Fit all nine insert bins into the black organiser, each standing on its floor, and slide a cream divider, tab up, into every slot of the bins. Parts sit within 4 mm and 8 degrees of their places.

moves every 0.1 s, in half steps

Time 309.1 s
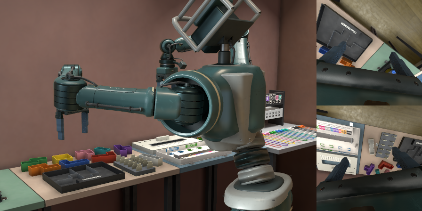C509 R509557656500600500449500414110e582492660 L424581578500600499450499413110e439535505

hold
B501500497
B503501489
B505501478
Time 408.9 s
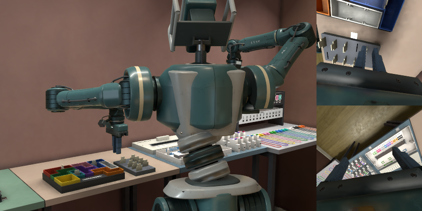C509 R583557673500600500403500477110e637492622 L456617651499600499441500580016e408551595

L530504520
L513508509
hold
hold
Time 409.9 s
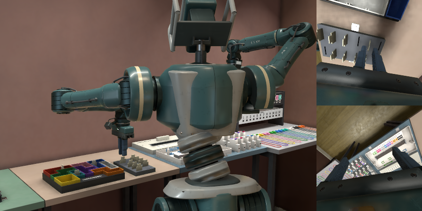C509 R583557673500600500403500477110e637492622 L460621654500600499441500580016e410553600

L500526500
L500514500500500500500
hold
L500502500
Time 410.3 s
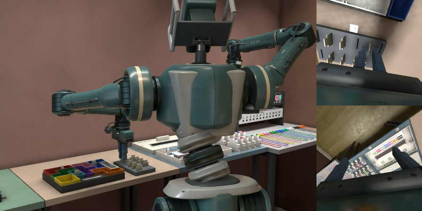C509 R583557673500600500403500477110e637492622 L460625654500600499441500581016e411555600

L500500500500500500484
L500500500
hold
hold
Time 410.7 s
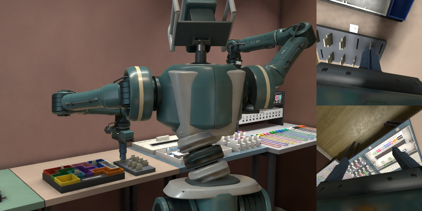C509 R583557673500600500403500477110e637492622 L460625654500600499441500581002e411555600

L500498500
L500490500
L500478500
L499460497
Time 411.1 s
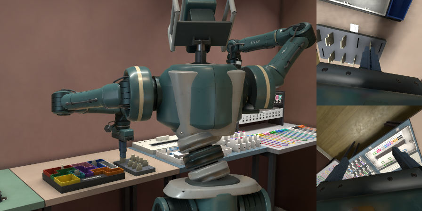C509 R583557673500600500403500477110e637492622 L460622654500600499441500581001e410554599

L495444492
L482454476
L468474458
L451490440e467482429
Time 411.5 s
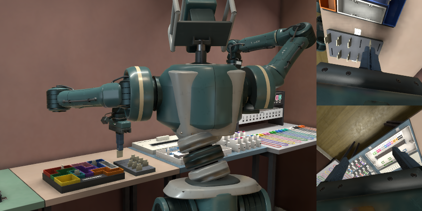C509 R583557673500600500403500477110e637492622 L457613649500600500441500581001e407550593

L443496430e467480414
L452500438
L464502456500500500500
L482508476
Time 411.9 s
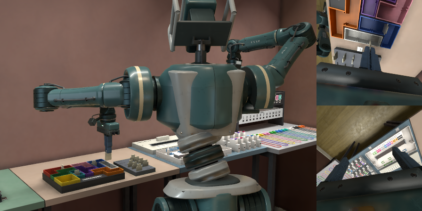C509 R583557673500600500403500477110e637492622 L446613636500600500441500581001e401547577

L493512493
L498510499
hold
hold
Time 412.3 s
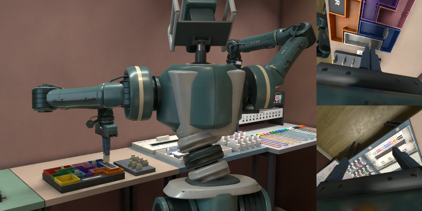C509 R583557673500600500403500477110e637492622 L445615635500600500441500581001e401547576

hold
L500502500
L497506501
L497510501
L500510500
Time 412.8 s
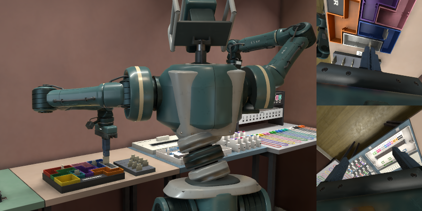C509 R583557673500600500403500477110e637492622 L445616635500600500441501581001e401548576

L502510501
L500508500
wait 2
L500502500
hold
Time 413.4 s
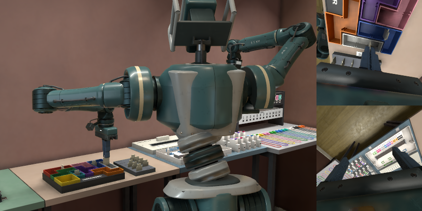C509 R583557673500600500403500477110e637492622 L445617635500600500441500581001e401548576

hold
hold
L500516500
L500530500
L500534500
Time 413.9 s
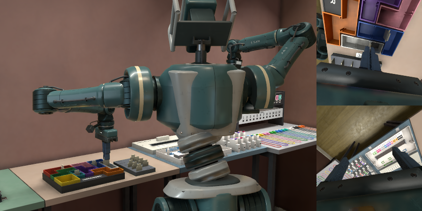C509 R583557673500600500403500477110e637492622 L445620635500600500441500581001e401549577

L500530500
L500522500
L500512500
L500506500
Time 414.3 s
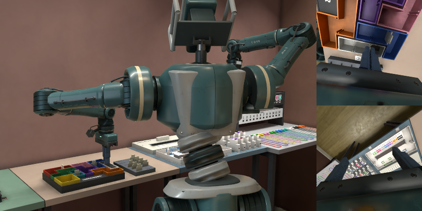C509 R583557673500600500403500477110e637492622 L445624635500600500441500581001e401551577

L500504500
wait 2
L500502500500500500515
L500500500
L500490500
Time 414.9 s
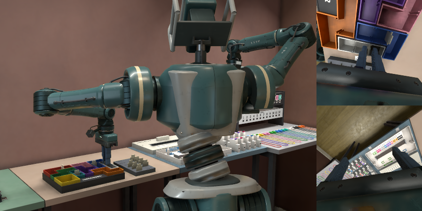C509 R583557673500600500403500477110e637492622 L445624635500600499441501581016e401551577

L500478500
L503468502
L508466505
L527478517
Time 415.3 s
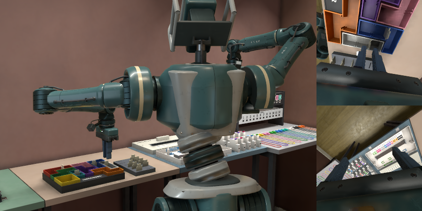C509 R583557673500600500403500477110e637492622 L447618636500600500441500581016e401549577

L544492531
L563498546
L576500552e533508588
L581500555e540504590
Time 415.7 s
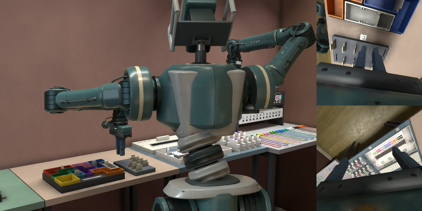C509 R583557673500600500403500477110e637492622 L461617646500600499441500581016e406551592

L581500555
L571500546
L554500535
L530504520
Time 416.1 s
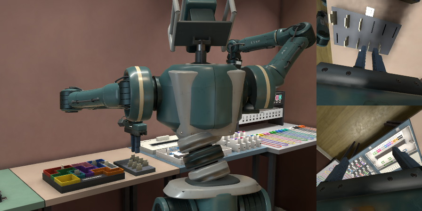C509 R583557673500600500403500477110e637492622 L474617654500600499441500581016e416553608

L513506509
L503506502
hold
hold
hold
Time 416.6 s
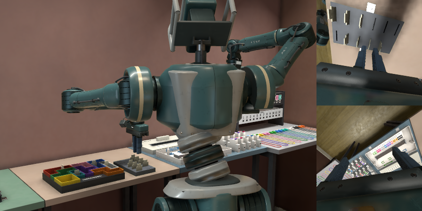C509 R583557673500600500403500477110e637492622 L476618655500600500441500581016e417554609

L500514500500498500500
L500526500
L500530500
L500526500
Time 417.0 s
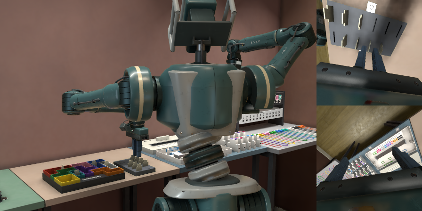C509 R583557673500600500403500477110e637492622 L476623655500600499440500580016e418556609

L500516500
hold
hold
L500500500500500500484
